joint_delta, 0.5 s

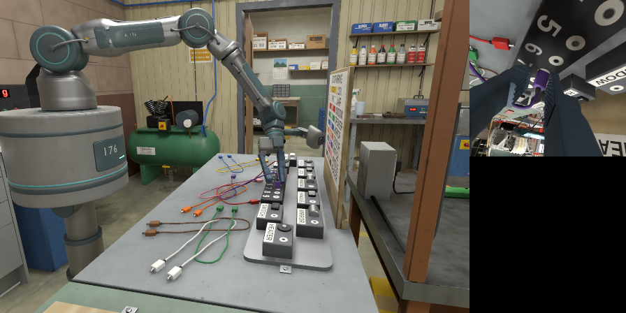R joints -24 75 68 132 -54 -47, 679 125 930, 17 -58 -79, 96 28 0, 24. Torso joints 411. Base. Camera 735 -749 1237, -22 94 -25, 97 22 -2

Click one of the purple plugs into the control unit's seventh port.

R500500500503497496477 B500500500
